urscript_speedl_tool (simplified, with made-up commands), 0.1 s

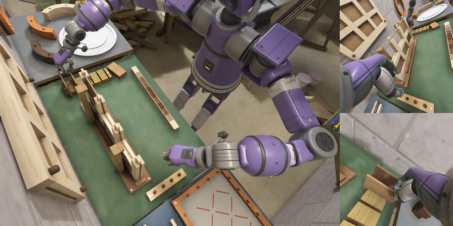R -408 825 694, 5 100 3, -81 6 -58, 1, tips 15 39 125, 24 55 126, 6 55 125, -10 41 59. L 131 675 202, 0 100 1, 97 0 -25, 44, tips 15 -17 124, 24 -76 125, 7 -76 125, -10 -40 66. Base. Camera 927, 13 85 50, 99 -15 0

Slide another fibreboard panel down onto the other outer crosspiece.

right: speedl(in_tool([0.010, -0.004, -0.147, 0.00, 0.00, 0.00]), a=5)
right: rq_move(255)
right: set_thumb([0.000, 0.000, 0.000])
right: set_index([0.000, 0.000, 0.000])
right: set_middle([0.000, 0.000, 0.000])
right: set_ring([0.000, 0.000, 0.000])
left: speedl(in_tool([0.000, 0.000, 0.000, 0.00, 0.00, 0.00]), a=5)
left: rq_move(137)
left: set_thumb([0.000, 0.000, 0.000])
left: set_index([0.000, 0.000, 0.000])
left: set_middle([0.000, 0.000, 0.000])
left: set_ring([0.000, 0.000, 0.000])
set_base([0.000, 0.000, 0.00])
